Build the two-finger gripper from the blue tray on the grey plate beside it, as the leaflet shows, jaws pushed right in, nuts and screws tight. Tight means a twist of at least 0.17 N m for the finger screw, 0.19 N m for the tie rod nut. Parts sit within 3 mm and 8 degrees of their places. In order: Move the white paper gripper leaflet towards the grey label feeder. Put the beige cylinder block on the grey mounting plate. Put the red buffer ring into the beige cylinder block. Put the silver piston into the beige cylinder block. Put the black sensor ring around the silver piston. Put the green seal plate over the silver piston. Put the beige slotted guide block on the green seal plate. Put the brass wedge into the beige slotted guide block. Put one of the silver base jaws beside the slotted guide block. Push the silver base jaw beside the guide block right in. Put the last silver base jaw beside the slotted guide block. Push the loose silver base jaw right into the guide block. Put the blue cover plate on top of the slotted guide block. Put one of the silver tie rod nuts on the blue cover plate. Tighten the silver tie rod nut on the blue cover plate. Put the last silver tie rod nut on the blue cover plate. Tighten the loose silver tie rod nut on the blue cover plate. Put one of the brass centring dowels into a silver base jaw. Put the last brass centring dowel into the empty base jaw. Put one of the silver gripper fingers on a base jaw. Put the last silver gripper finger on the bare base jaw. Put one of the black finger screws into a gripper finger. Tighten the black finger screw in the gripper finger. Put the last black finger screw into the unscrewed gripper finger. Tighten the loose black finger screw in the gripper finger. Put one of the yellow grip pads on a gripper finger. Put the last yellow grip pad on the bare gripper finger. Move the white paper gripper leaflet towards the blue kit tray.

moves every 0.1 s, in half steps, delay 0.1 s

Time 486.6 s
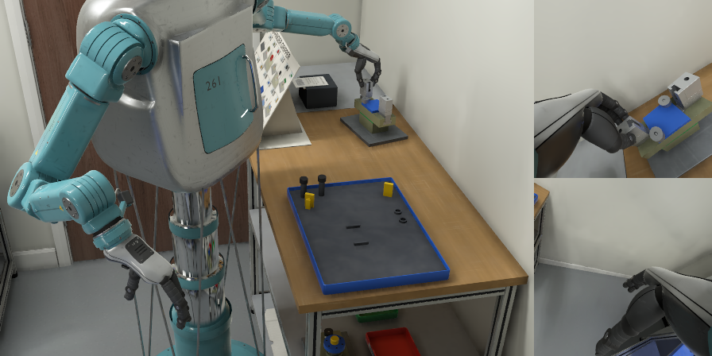C531 R445695476500600500586500449096t515488623i521606624m504606625e382675536 L572720767501600500408501461019t515470624i524436626m506435625e486652730

L500500500
hold
hold
hold
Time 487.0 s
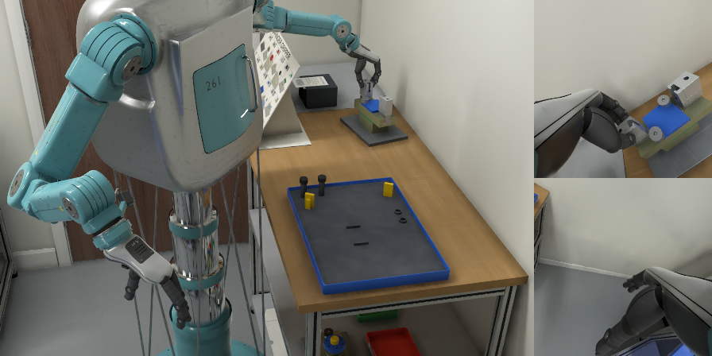C531 R445695476500600500586500449096t515488623i521606624m504606625e382675536 L572721767501600500408501461019t515470624i524436626m506435625e486652730

L500504500
L500506500
L500506500
hold
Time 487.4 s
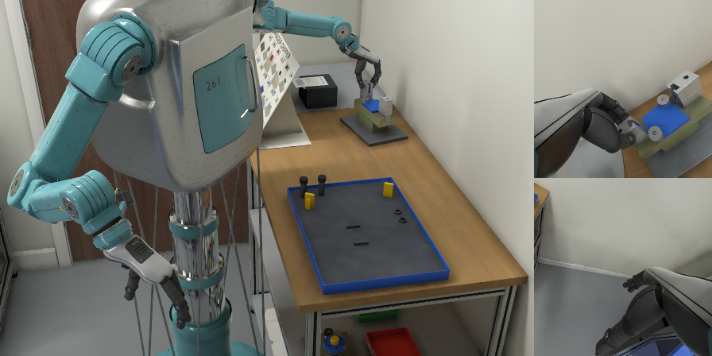C531 R445695476500600500586500449096t515488623i521606624m504606625e382675536 L572722767501600500408501461019t515470624i524436626m506435625e486653730

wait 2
Lt501489497i499506498m500505498
Lt500497500i500501500m500501500
Lt500501500i500499500m500499500
Lt500501500i500499500m500498500
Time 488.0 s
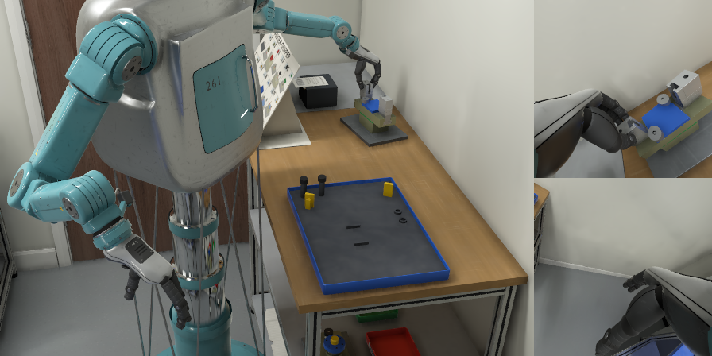C531 R445695476500600500586500449096t515488623i521606624m504606625e382675536 L572722767501600500408501461021t515471625i524435626m507434625e486653730

Lt500501500i500498500m500498500
Lt500502500i500497500m500498500
Lt500506500i500494500m500495500
Li500496500m500496500
